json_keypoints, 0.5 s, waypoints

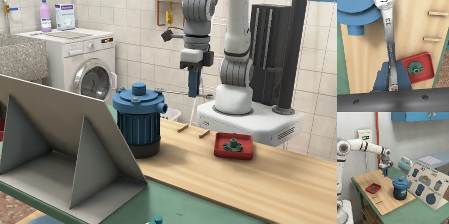R 508 172 197, 0 0 -100, -93 -37 0, 12. Base. Camera 1234 792 493, -67 -66 -35, -71 71 3
{"arm": {"points": [508.4, 172.0, 317.1, 523.1, 178.1, 197.1, 493.4, 166.2, 197.2]}, "base": [0.0, 0.0, 0.000]}

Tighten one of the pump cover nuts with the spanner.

{"arm": {"points": [568.2, 179.0, 317.5, 577.7, 177.2, 197.5, 558.1, 181.1, 197.5]}}
